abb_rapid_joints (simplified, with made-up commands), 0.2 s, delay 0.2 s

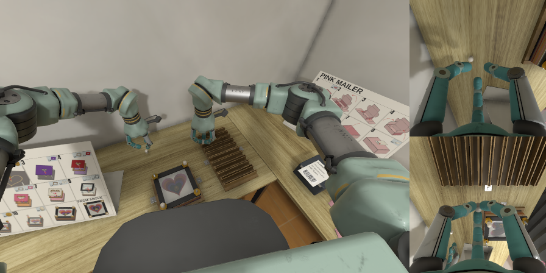R joints 79 22 -90 87 -132 103 49, 532 -84 130, 0 0 -100, -96 26 0, 9, tips 0 -11 146, 11 6 146, -12 7 145. L joints 92 21 -123 70 -95 71 -110, 589 174 85, -1 0 -100, -71 -71 1, 28, tips 0 22 146, 19 -11 147, -19 -11 147. Torso joints 387. Base. Camera 104 -13 667, 63 -11 -77, -17 -98 0
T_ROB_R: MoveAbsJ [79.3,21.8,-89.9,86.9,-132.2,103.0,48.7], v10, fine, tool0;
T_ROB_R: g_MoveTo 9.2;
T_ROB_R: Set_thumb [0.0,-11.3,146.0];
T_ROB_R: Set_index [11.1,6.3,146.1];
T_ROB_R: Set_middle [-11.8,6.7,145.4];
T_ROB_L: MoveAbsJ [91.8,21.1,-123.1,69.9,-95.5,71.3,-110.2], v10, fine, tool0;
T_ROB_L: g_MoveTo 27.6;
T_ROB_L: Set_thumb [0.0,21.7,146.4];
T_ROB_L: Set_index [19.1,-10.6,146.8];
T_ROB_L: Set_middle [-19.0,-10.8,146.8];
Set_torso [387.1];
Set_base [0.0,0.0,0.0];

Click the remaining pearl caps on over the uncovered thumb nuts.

T_ROB_R: MoveAbsJ [79.3,21.8,-89.9,87.0,-132.2,103.0,48.7], v10, fine, tool0;
T_ROB_R: g_MoveTo 0.0;
T_ROB_R: Set_thumb [0.0,-5.6,143.3];
T_ROB_R: Set_index [3.9,3.1,142.3];
T_ROB_R: Set_middle [-4.1,2.7,141.2];
T_ROB_L: MoveAbsJ [90.3,20.3,-122.8,64.0,-94.2,71.7,-115.3], v150, fine, tool0;
T_ROB_L: Set_thumb [0.0,21.0,146.6];
T_ROB_L: Set_index [19.1,-10.5,146.9];
T_ROB_L: Set_middle [-19.0,-10.7,146.9];
